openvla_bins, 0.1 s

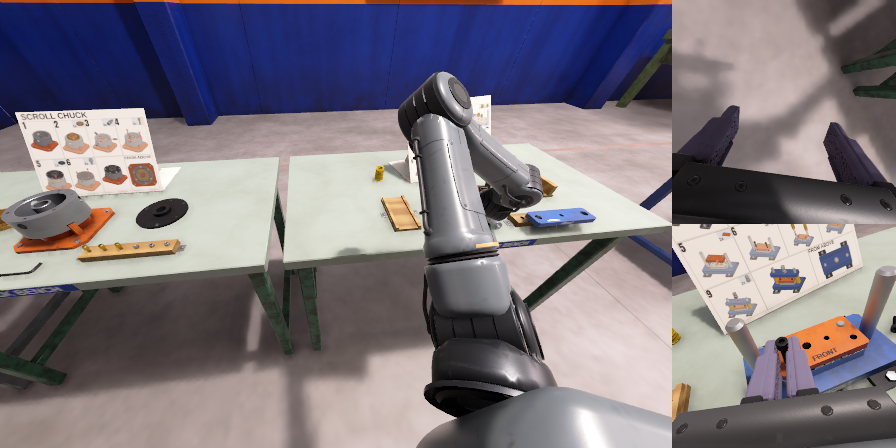R 424 -123 759, 13 -36 93, 99 9 -10, 12. L -356 608 464, -15 48 87, 61 -65 46, 94. Base. Head -73 43. Camera 1396, 0 -73 -68

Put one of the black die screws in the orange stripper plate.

128 129 129 128 128 128 0 128 128 128 128 128 128 255 128 128 128 128 128
